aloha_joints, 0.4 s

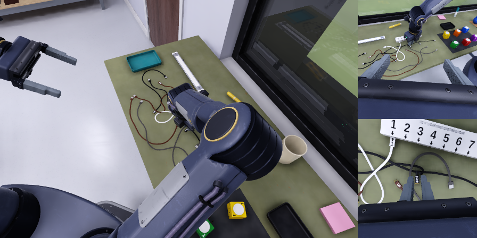R joints 16 52 24 92 114 -49 73, 554 -213 35, 17 -9 -98, -45 -89 1, 14. L joints 4 4 -2 115 50 58 73, 416 106 326, 26 -84 -48, -95 -31 3, 110. Torso joints 521. Camera 164 -292 702, 52 16 -84, 33 -94 3
[0.066, 0.077, -0.037, 2.006, 0.864, 1.014, 1.281, 1.00, 0.278, 0.904, 0.420, 1.597, 1.995, -0.850, 1.266, 0.13, 0.521]

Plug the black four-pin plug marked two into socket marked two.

[0.066, 0.078, -0.037, 2.006, 0.864, 1.013, 1.281, 1.00, 0.223, 0.918, 0.323, 1.670, 1.816, -0.733, 1.471, 0.13, 0.521]
